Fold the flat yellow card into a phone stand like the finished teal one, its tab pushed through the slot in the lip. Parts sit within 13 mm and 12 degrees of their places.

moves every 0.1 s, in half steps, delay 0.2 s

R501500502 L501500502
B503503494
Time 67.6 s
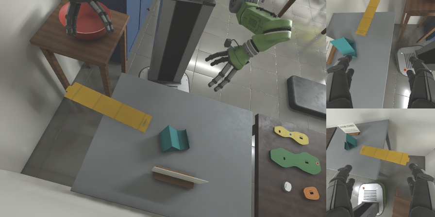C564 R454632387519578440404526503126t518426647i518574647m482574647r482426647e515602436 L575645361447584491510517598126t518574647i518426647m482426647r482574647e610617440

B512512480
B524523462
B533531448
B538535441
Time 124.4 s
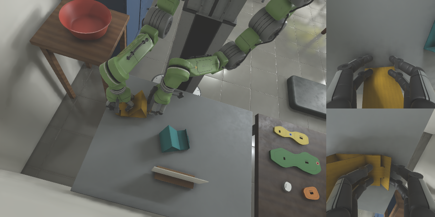C564 R483688339504600502400504496033t518476647i518525647m482524647r482475647e517630407 L519689340475596486501486401036t518526647i518474646m482474647r482526647e600644387

R503498501499500498500t500506499m500499499r500505500
R498498501499500496500t500506500i500501500r500505500
R494498500499500492500t500506500m500500499r500505500
R492496501501500489500t500505500r500505500
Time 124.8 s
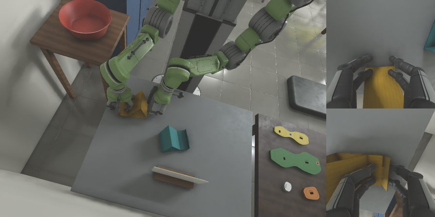C564 R484688339505600501400505496025t518483647i518524646m482519647r482481647e517630407 L519689340475596486501486401036t518526647i518474646m482474647r482526647e600644387

R492496501501500489500t500506500r500505500
R492498502499500492500t500505500r500505500
R494498500499500492500t500505500r500505500
R496498501500500494500t500504500r500505500
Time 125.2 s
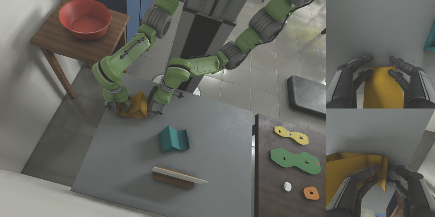C564 R482688339512599502401512497018t518490647i518525646m482519646r482487647e515629405 L519689340475596486501486401036t518526647i518474646m482474647r482526647e600644387

R498498501501500496500r500505500
Rt500501500r500503500
R501498502t500509495i500486496m500486495r500513493
Rt500518489i500473489m500473488r500524485
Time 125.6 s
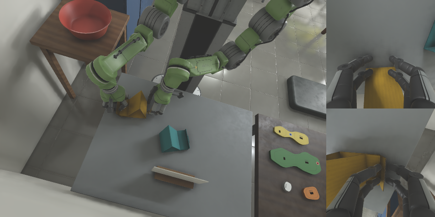C564 R481688339517599502402517496013t518496647i518525646m482519646r482493647e513628403 L519689340475596486501486401036t518526647i518474646m482474647r482526647e600644387

Rt500523486i500466484m500466482r500530479
Rt500518489i500473487m500471484r500526482
Rt500516490
hold
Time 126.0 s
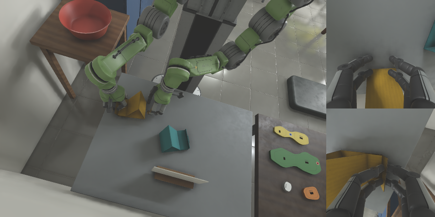C564 R481688339517599502402517497000t518503643i518515644m482512644r482499643e513628403 L519689340475596486501486401036t518526647i518474646m482474647r482526647e600644387

hold
L514488504501500502500
L530474507
R504498501499500503500 L543464509501500504500
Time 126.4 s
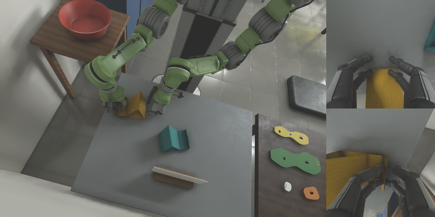C564 R481688339517599502402517497000t518503643i518515644m482512644r482499643e513628403 L519689340474596486501486401036t518526647i518474646m482474647r482526647e600644387

R505498503500500506500 L550456511500500506500
R509498501500500515500 L549448514
R511498501502500525500 L545442517501500504500
R511500501502500531500 L543436518501500504500
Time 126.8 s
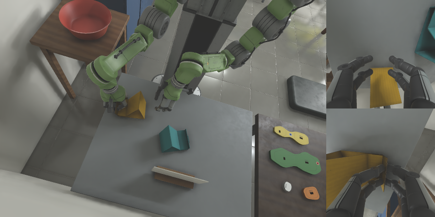C564 R481688339514599502401514497000t518503643i518515644m482512644r482500643e513628403 L528680342471595486502486401036t518526647i518474646m482474647r482526647e607645390

R513500500502500533500 L543434518
R513502500502500533500 L542432518501500502500
R513502500502500531500 L540434519501500504500
R511502501500500527500t500514492i500472485m500470483 L537442516
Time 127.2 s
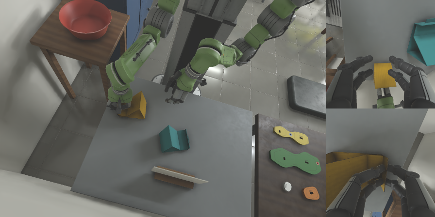C564 R483688339492600503400493497000t518504642i518516645m482513644r482500643e518630407 L537667345468594486502486401036t518526647i518474646m482474647r482526647e612643393

R509502501501500523500 L529456512501500502500
R504502501500500513500 L515476508
hold
R501504504501500502500
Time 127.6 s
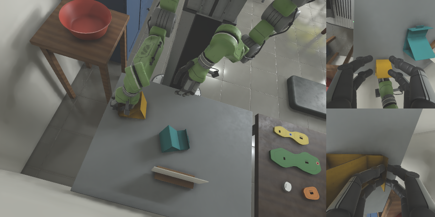C564 R484688339475597503403475497000t519504643i518516645m482513645r482500643e522632410 L544656348466593486502486401036t518526647i518474646m482474647r482526647e616640395

hold
Rt500511493i500478489m500477488r500520488 L501498502
R501502504502500499500t500504498i500492497m500491497r500507496
R501502504501500496500t500499500i500501500m500501500r500499500
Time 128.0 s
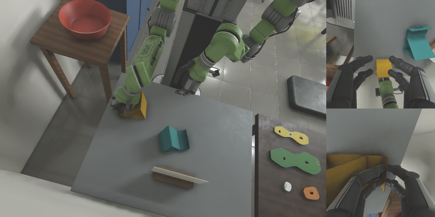C564 R484688339475597503403475497000t519504643i518516645m482513645r482500643e522632411 L544655348466593486502487401036t518526647i518474646m482474647r482526647e616640395

R499500503499500492500t500499500i500501500m500501500r500499500
R499498503500500487500t500498500i500501500m500502500r500498500
R498498501500500485500t500498500i500501500m500502500r500498500
R498498501500500485500t500491501i500505500m500506500r500491501
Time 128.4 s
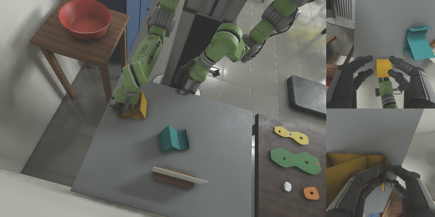C564 R484688339480598503402480497000t519502643i518518645m482515645r482498644e522632410 L544655348466593487502487401036t518526647i518474646m482474647r482526647e616640395

R499494503500500485500t500480502i500514501m500512501r500484502
R497488503498500488500t500472502i500518501m500517501r500479503
R494476502t500473501i500513501m500512501r500483502
R490466503497500497500t500488501i500505500m500506500
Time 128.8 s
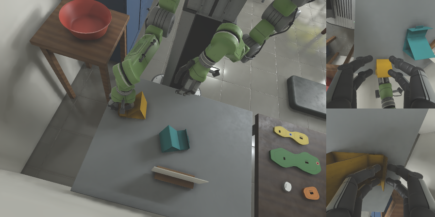C564 R484688339491600503400491497021t519488645i518526646m482523646r482488645e520631408 L544655348466593487502487401036t518526647i518474646m482474647r482526647e616640395

R483456507491502497500t500498501i500499500m500500501
R477448514484504495500t500503501i500497500m500498500r500498500
R474444517479506494500i500496500m500496500
R472440517477506493500i500495500r500499500
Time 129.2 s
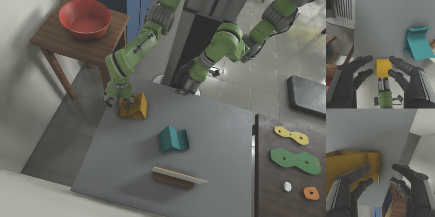C564 R481680340494600498400494498047t519471646i518534647m482531647r482474646e519628409 L544655348466593487502487401036t518526647i518474646m482474647r482526647e616640395

R471440516477506493500i500495500
R471442516479506492500i500496500
R477452514481504493500
R485466511486502496500
